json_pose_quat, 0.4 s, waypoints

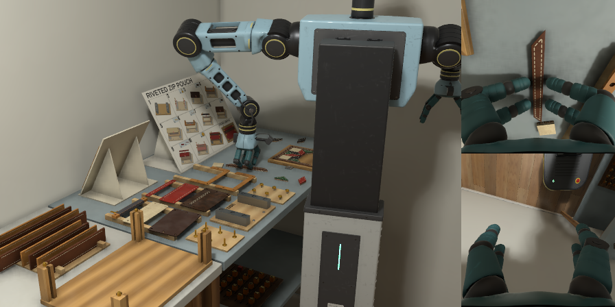R 304 -274 195, 0 0 -100, 0 100 0, 112, tips 19 -66 131, 19 66 131, -19 66 131, -19 -66 131. L 184 355 1, 0 0 -100, -100 9 0, 19, tips 19 17 108, 19 -18 108, -19 -18 108, -19 18 108. Base. Camera -1571 -73 739, 90 25 -35, 27 -96 0
{"right": {"position": [0.304, -0.274, 0.195], "rotation": [0.001, 0.000, -1.000, 0.000], "gripper": 0.112, "thumb": [0.019, -0.066, 0.131], "index": [0.019, 0.066, 0.131], "middle": [-0.019, 0.066, 0.131], "ring": [-0.019, -0.066, 0.131]}, "left": {"position": [0.184, 0.355, 0.001], "rotation": [0.002, -0.676, 0.737, 0.000], "gripper": 0.019, "thumb": [0.019, 0.017, 0.108], "index": [0.019, -0.018, 0.108], "middle": [-0.019, -0.018, 0.108], "ring": [-0.019, 0.018, 0.108]}, "base": [0.000, 0.000, 0.000]}

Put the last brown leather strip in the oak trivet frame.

{"left": {"position": [0.184, 0.355, -0.003], "gripper": 0.018, "thumb": [0.019, 0.017, 0.109], "index": [0.019, -0.017, 0.109], "middle": [-0.019, -0.017, 0.109], "ring": [-0.019, 0.017, 0.109]}}
